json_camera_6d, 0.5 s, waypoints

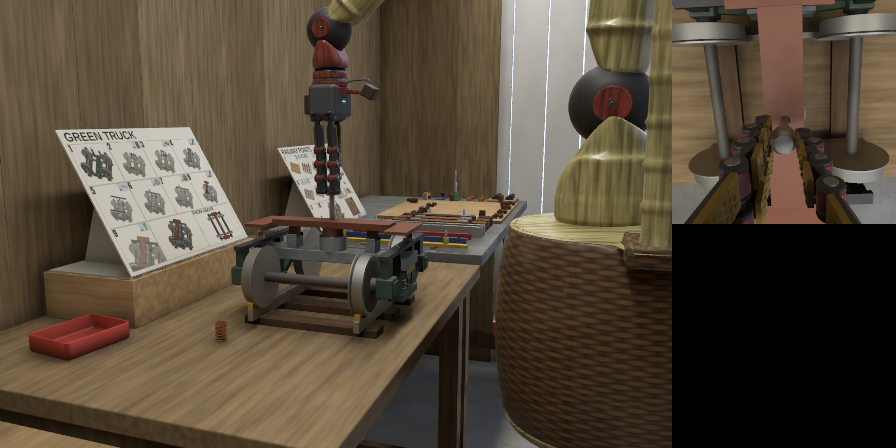R -8 -78 1197, 1 99 15, 37 -14 92, 19. Base. Camera 364, -1 -99 -16
{"arm": {"position": [-0.008, -0.078, 1.197], "rotation": [-0.927, -0.044, 0.372, 0.375, -0.144, 0.916], "gripper": 0.019}, "base": [0.000, 0.000, 0.000]}

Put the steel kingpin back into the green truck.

{"arm": {"position": [-0.007, -0.060, 1.199], "rotation": [-0.927, -0.044, 0.372, 0.375, -0.143, 0.916], "gripper": 0.010}, "base": [0.000, 0.000, 0.000]}
